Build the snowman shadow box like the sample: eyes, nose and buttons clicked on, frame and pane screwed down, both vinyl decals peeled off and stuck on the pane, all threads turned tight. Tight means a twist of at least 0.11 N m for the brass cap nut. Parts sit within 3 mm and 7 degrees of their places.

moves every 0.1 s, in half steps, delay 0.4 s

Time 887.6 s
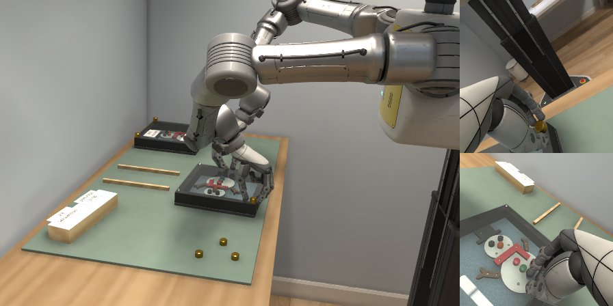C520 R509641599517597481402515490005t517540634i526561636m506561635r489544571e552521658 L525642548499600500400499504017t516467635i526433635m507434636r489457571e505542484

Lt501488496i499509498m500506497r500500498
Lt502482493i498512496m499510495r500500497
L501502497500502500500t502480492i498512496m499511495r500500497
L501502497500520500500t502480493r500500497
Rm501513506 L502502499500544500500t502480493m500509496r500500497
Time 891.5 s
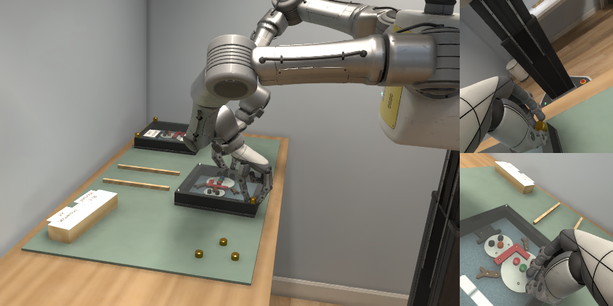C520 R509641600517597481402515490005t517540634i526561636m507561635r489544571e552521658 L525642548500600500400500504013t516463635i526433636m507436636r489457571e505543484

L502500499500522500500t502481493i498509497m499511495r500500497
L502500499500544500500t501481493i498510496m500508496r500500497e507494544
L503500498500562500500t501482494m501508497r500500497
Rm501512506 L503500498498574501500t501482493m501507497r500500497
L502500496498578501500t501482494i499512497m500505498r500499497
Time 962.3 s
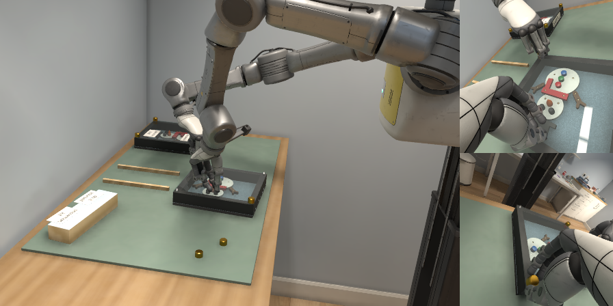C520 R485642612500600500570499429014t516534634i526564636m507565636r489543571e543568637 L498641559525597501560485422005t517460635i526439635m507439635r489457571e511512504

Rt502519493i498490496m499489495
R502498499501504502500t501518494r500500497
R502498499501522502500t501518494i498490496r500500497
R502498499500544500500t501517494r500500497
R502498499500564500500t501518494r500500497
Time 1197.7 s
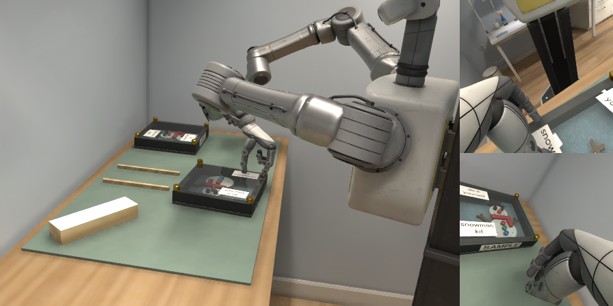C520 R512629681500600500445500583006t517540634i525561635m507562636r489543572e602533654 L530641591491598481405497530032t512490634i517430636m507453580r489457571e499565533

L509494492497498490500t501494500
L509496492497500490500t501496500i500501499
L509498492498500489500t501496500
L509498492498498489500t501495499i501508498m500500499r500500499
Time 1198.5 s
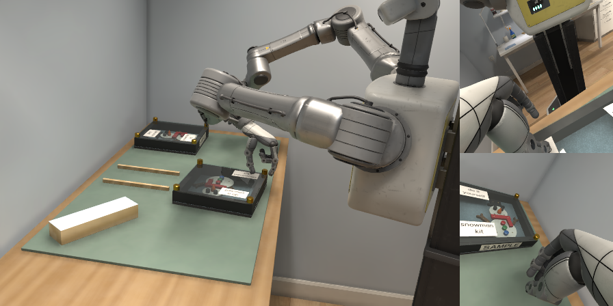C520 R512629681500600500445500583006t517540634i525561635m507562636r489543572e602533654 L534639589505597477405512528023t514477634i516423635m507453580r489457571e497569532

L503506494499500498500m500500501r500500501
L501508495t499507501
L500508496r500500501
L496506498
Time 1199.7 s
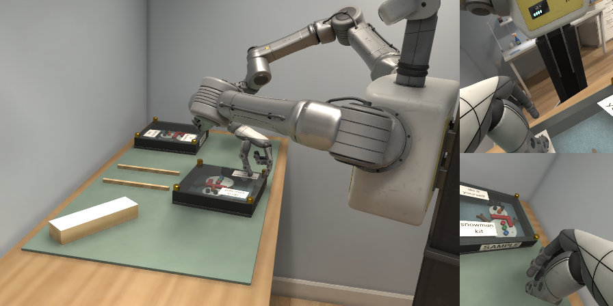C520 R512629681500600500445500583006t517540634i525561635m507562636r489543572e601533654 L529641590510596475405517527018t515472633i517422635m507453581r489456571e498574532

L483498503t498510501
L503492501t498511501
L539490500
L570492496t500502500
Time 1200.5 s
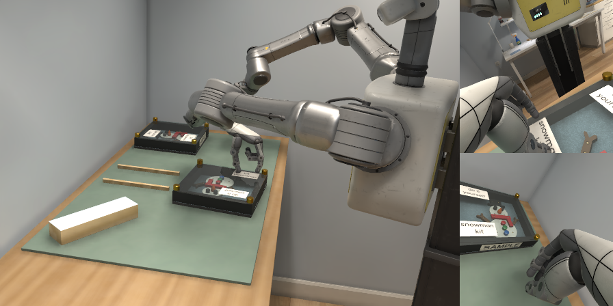C520 R512629681500600500445500583006t517540634i525561635m507562636r489543572e602533654 L528640593510596475405517527029t513483635i517422635m507453581r489456571e500574534

L484506500t500498500
L473504502
L465502504
L460502507t499504501
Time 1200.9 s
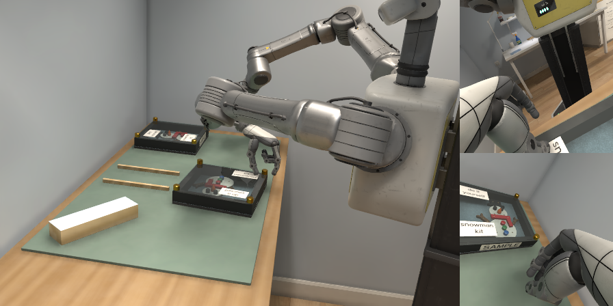C520 R512629681500600500445500583006t517540634i525561635m507562636r489543572e601533654 L536641592510596475405516527023t514477634i517422635m507453581r489456571e500574535

L460502507t499506501
L462502506t499507501
L465502504t499508501
L471502503t498509501
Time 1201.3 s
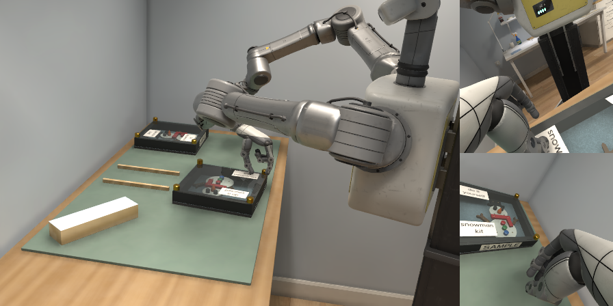C520 R512629681500600500445500583006t517540634i525561635m507562636r489543572e601533654 L530641594510596475405517527018t515472633i517422635m507453581r489456571e502576536

L482502501
L494502497t498510501
hold
Lt498510501
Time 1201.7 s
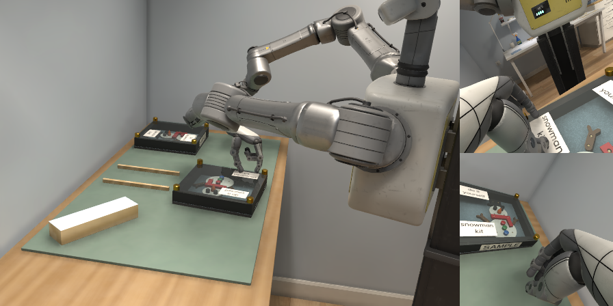C520 R512629681500600500445500583006t517540634i525561635m507562636r489543572e601533654 L522641596511596475405517527019t515473633i517422635m507453581r489456571e504578538

L495502496t498510501
L489504497
L484504500t498510501
L486498499
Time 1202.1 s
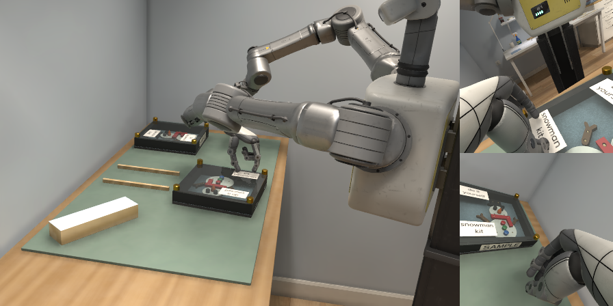C520 R512629681500600500445500583006t517540634i525561635m507562636r489543572e601533654 L522641596510596475405517527021t514475634i517422635m507453581r489456571e505578538

L489492497
L493482495t499505501
L497470495t500498500
L501456495t501493499
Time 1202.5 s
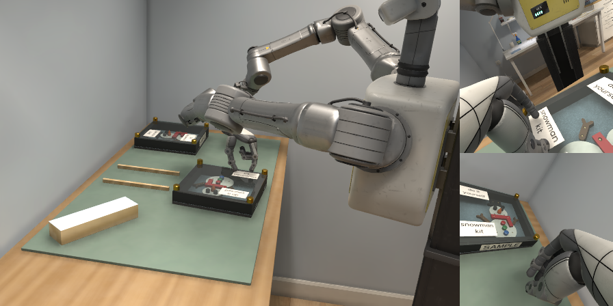C520 R512629681500600500445500583006t517540634i525561635m507562636r489543572e601533654 L519641597510596475405517527025t514479634i517422635m507453581r489456571e506579539

L503446494t501493499
L501438495
L501436495
L501434495t500499500
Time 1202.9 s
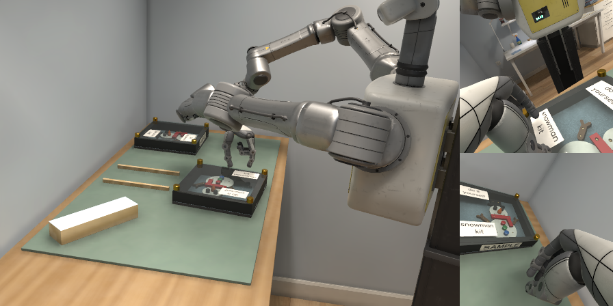C520 R512629681500600500445500583006t517540634i525561635m507562636r489543572e602533654 L518635597510596475405517527028t513482635i517422635m507453581r489456571e505576539

L501440495t500499500
L501464495
hold
hold
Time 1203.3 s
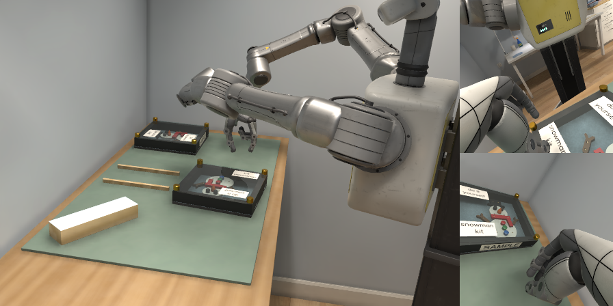C520 R512629681500600500445500583006t517540634i525561635m507562636r489543572e602533654 L518621597510596475405517527024t514478634i517422635m507453581r489456571e503567537

hold
hold
hold
L504498495
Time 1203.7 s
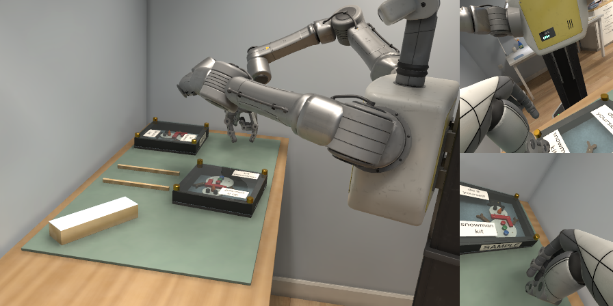C520 R512629681500600500445500583006t517540634i525561635m507562636r489543572e602533654 L518617597510596475405517527023t514477634i517422635m507453581r489456571e503565537

hold
hold
L501498495
hold
hold
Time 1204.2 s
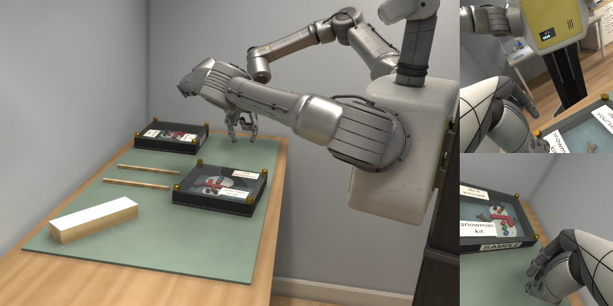C520 R512629681500600500445500583006t517540634i525561635m507562636r489543572e602533654 L518617597510596475405517527023t514477634i517422635m507453581r489456571e503565537

hold
hold
hold
hold
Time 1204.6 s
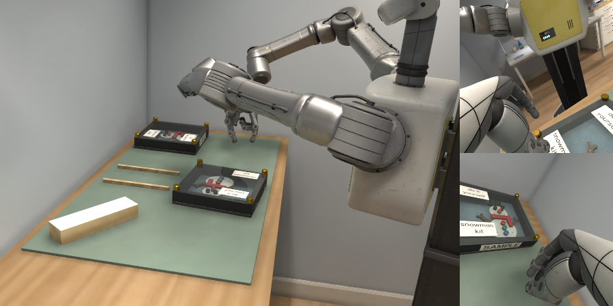C520 R512629681500600500445500583006t517540634i525561635m507562636r489543572e602533654 L518617597510596475405517527023t514477634i517422635m507453581r489456571e503565537

hold
hold
hold
hold
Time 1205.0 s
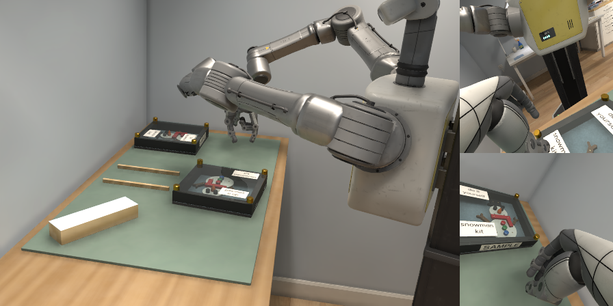C520 R512629681500600500445500583006t517540634i525561635m507562636r489543572e602533654 L518617597510596475405517527023t514477634i517422635m507453581r489456571e503565537

done
